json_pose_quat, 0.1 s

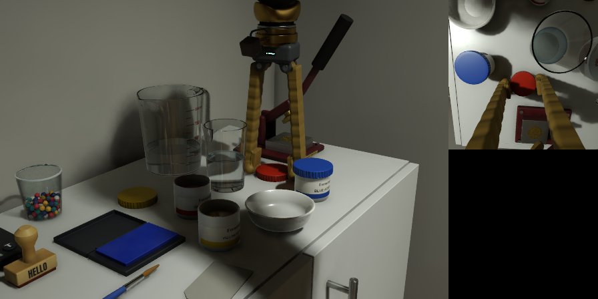R 885 262 20, 0 0 -100, 54 84 0, 61. Camera 30 462 353, 94 -12 -33, -13 -99 -1
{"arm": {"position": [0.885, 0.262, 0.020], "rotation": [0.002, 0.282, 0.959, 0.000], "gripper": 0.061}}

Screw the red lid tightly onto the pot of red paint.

{"arm": {"position": [0.885, 0.262, 0.034], "rotation": [0.002, 0.282, 0.959, 0.001], "gripper": 0.047}}
